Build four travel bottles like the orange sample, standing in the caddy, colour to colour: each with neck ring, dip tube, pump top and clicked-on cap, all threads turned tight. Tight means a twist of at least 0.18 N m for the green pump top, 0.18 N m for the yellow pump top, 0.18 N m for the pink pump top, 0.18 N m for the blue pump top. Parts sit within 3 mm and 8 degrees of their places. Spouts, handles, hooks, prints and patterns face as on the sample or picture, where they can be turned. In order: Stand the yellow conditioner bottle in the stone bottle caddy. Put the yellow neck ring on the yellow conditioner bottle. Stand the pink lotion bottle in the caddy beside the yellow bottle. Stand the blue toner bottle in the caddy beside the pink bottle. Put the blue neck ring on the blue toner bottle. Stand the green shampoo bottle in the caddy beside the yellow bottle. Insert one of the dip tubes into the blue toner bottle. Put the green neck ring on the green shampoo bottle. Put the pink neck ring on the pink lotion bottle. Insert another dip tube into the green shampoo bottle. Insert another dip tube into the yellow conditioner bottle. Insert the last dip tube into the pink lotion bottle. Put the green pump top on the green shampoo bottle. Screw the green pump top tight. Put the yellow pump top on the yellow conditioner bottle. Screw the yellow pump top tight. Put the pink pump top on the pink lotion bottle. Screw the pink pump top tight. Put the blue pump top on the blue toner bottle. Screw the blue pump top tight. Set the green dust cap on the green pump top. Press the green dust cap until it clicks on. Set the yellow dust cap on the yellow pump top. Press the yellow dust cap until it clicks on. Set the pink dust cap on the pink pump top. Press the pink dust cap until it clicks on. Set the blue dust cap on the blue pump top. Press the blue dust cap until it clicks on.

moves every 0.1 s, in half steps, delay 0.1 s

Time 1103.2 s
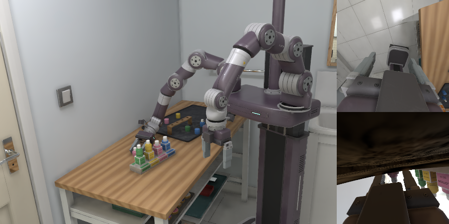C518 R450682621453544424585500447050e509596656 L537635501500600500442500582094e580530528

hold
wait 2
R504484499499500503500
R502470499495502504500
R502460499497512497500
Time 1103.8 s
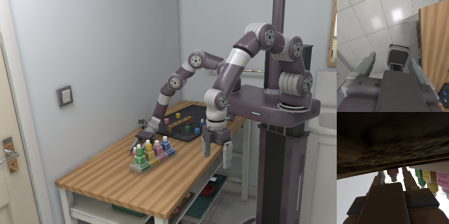C518 R450681621452544424585500447050e509595656 L537635501500600500442500582094e580530528

R502456499498526488500
R502454499499546479500
R501458497499564471500
R504464499496574468500
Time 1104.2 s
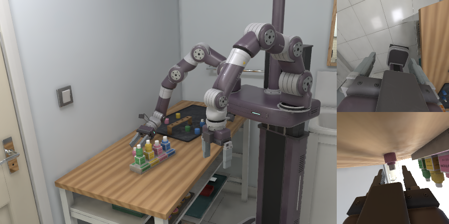C518 R449673621442547434573493432050e511582653 L537635501500600500442500582094e580530528

R504470499491576467500
R502480499488578468500
R502486499486576471500
R504490499487566475500
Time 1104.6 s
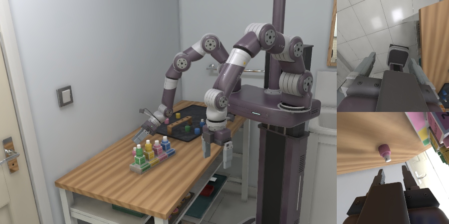C518 R450667621427561468522477405050e517567639 L537635501500600500442500582094e580530528

R504492499491552478500
R501498497496532470500
R499502498503512459500
R500502500506502454500
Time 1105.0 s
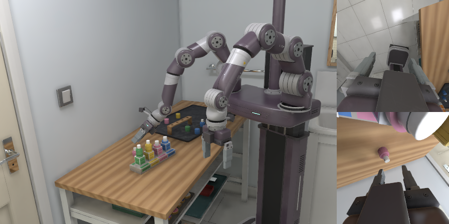C518 R450666621433574492480471406050e518560630 L537635501500600500442500582094e580530528

R501504502506500454500e465482495 Le499504498
R503506501507498451500e443484493 Le500504500
R503510501507498445500
R503514501508500441500
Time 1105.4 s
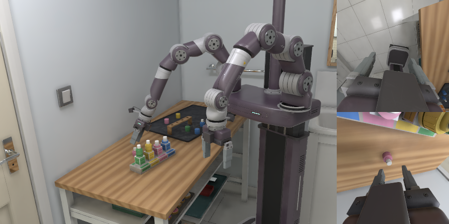C518 R450668621466594496471486405050e508556628 L537635501500600500442500582094e580530528

R503514501507500449500
R504510501505500463500
R504504501502500480500
R504500501
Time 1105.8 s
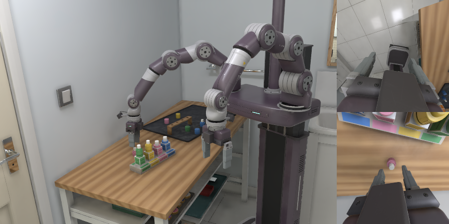C518 R450671621497600500469499405050e501564628 L537635501500600500442500582094e580530528

hold
hold
hold
hold
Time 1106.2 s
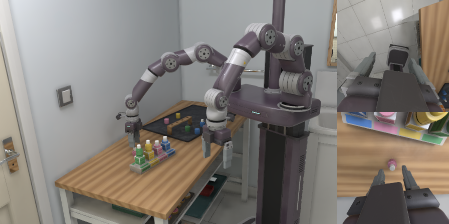C518 R450671621500600500469500405050e501565628 L537635501500600500442500582094e580530528

hold
R503510503
R501524504
R501540504
R501548502
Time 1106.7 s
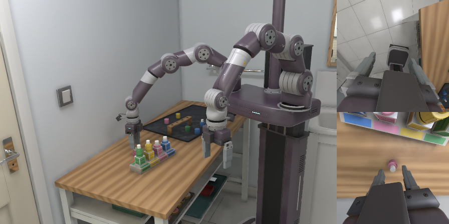C518 R450675622500600500469500405050e500570628 L537635501500600500442500582094e580530528

R503544501
R502534499
R502518499
R502508499
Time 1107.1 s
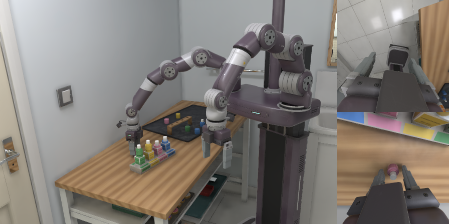C518 R450683622500600500469500405050e499576628 L537635501500600500442500582094e580530528

hold
hold
R503498501500500500474
hold
